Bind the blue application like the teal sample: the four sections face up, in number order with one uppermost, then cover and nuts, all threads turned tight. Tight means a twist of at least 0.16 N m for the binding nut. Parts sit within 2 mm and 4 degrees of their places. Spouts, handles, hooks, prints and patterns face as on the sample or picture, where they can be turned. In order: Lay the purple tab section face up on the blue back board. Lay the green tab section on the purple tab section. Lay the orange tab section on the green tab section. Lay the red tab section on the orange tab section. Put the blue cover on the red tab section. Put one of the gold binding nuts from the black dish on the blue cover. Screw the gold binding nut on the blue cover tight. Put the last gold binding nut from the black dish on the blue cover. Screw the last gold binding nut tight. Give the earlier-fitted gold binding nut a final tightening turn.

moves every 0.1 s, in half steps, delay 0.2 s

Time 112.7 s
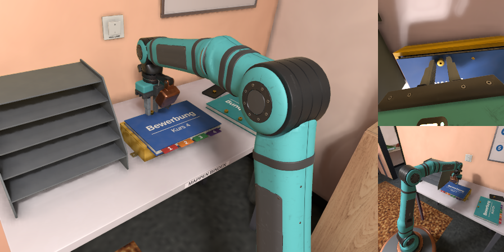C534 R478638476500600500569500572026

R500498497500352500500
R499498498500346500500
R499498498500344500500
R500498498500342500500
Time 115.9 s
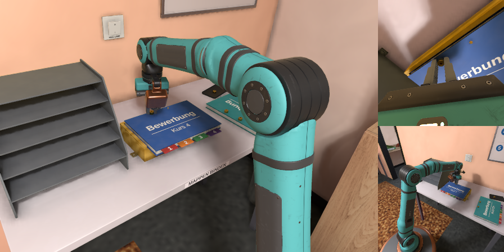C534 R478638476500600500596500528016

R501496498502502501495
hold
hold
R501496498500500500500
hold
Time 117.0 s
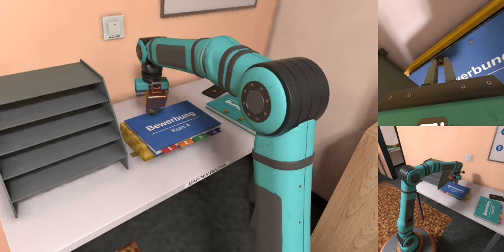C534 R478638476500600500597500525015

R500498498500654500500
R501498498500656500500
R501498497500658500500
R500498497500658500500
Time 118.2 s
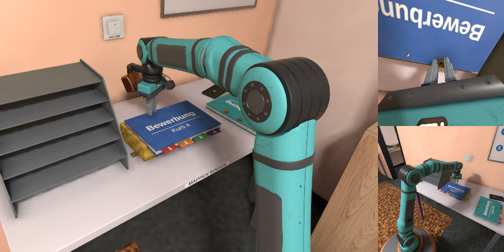C534 R478638476499600500448499415015

R501498498500658500500
R501496498498658499500
R500498498498656498500
R500498498500656498500
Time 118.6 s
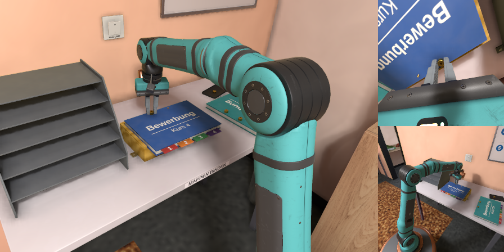C534 R478638476499600500402499481015

R502498498500658498500
R502496499500658500500
R502498499500658500500
R501498499500658500500
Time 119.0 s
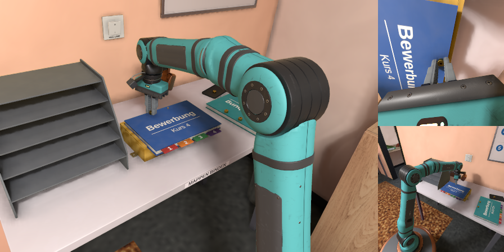C534 R478639476500600500419500559015

R501498498498658499500
R501496498498658499500
R502498498498658498500
R502498498500650498511
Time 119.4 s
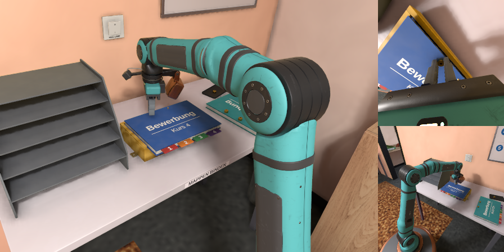C534 R478639476499600500489500599015

R501498497499612498500
R501496497500566500500
R500496497
R500496497500502500500
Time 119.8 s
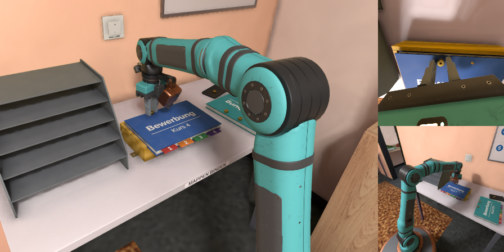C534 R478639476500600500562500578026

R500498497500456500500
R500498497500410500500
R500498497500370500500
R500498497500352500500
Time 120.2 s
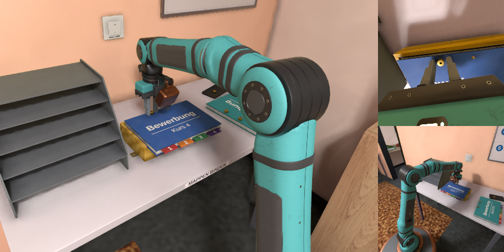C534 R478638476500600500568500573026

R501496497500344500500
R500496498500344500500
R500496498500342500500
R500498498502342500500
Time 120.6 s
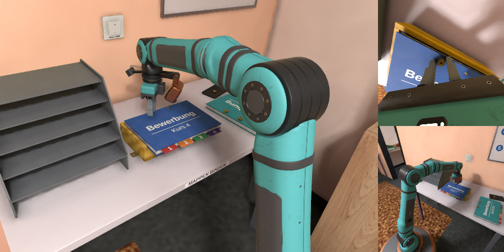C534 R478639476500600500505500600026

R501498498502342501500
R501498498502342501500
R500496497500342500500
R501496497500342500500
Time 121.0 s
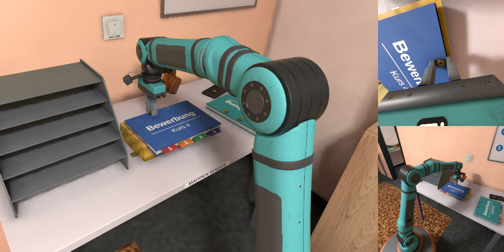C534 R478639476500600500430500571026

R499496498500342500500
R500498498500342502500
R500498498500342502500
R500498498500342500500
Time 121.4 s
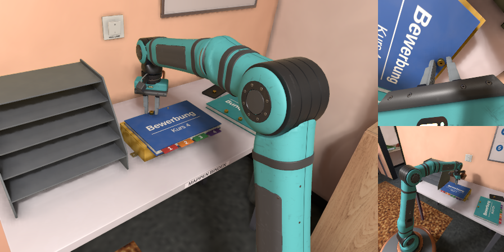C534 R478638476500600500401500486026

R501496498500344500500
R501496498500344500500
R500498497500342500500
R501498497500342500500
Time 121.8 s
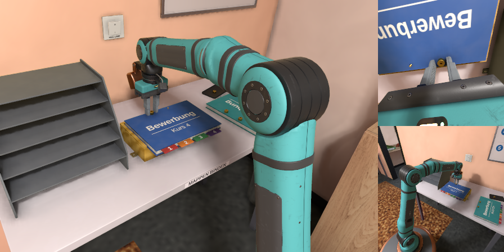C534 R478639476500600500436500424026

R501498498500342500500
R500496498500342500500
R500496498500342500500
R501496498500342500500
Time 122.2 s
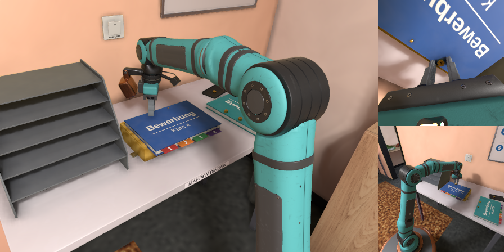C534 R478639476500600500513500401026

R499498497500342500500
R500498497500342500500
R500498497500342500500
R501498497500350500500
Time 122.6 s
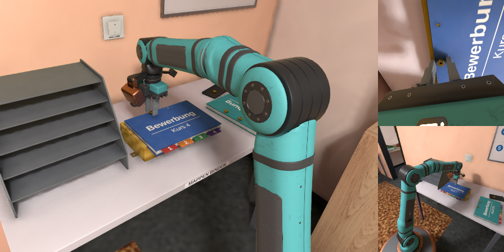C534 R478638476500600500582500442026

R500496498500388500500
R500496498
hold
R501498498500492500483
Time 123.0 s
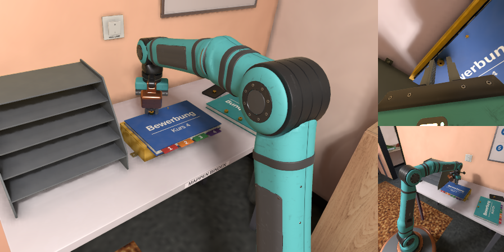C534 R478639476499600500599500517026

hold
hold
hold
hold
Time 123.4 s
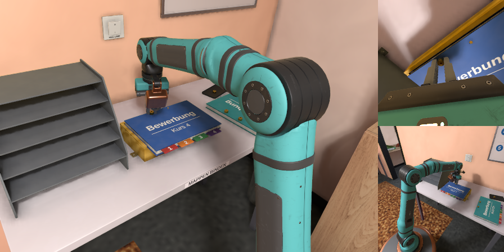C534 R478638476500600500596500529015

hold
R501498498500546500500
R501498498500592500500
R501498498500632500500
R500498498500648500500
R500498498500654500500
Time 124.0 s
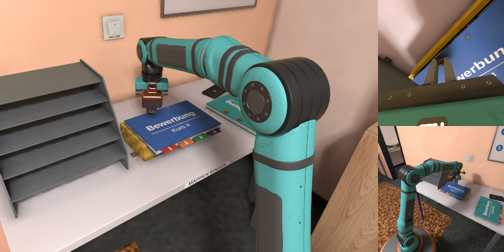C534 R478638476500600500600500504015

R501498498500656500500
R501498497500658500500
R500498497500658500500
R501498498500658500500
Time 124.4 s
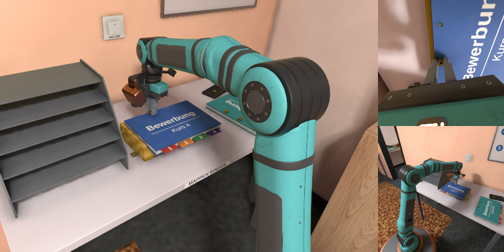C534 R478638476500600500572500431015

R501498498500658500500
R501498498500658500500
R500498498500658500500
R500498498500658500500
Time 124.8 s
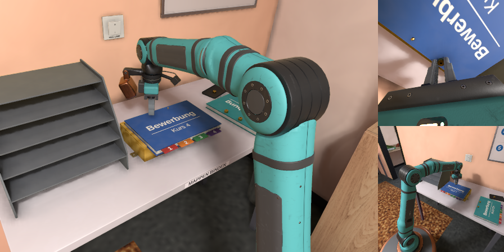C534 R478638476500600500498500400015

R501498497500658500500
R501498497500658500500
R501498499500658500500
R501498498500658500500
